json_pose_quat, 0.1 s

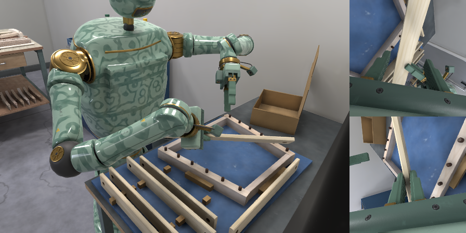R 504 -37 182, -5 78 -62, 46 -53 -71, 11. L 502 82 243, 46 -54 -71, 46 -54 70, 64. Base. Camera 867 -571 605, -59 64 -49, 72 69 2
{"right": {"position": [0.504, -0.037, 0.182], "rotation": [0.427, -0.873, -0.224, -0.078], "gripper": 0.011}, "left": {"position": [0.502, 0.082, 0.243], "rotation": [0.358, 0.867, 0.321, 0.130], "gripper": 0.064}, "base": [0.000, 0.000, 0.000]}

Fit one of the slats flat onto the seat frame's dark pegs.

{"right": {"position": [0.505, -0.037, 0.183], "rotation": [0.428, -0.872, -0.224, -0.079], "gripper": 0.000}, "left": {"position": [0.506, 0.070, 0.231]}}
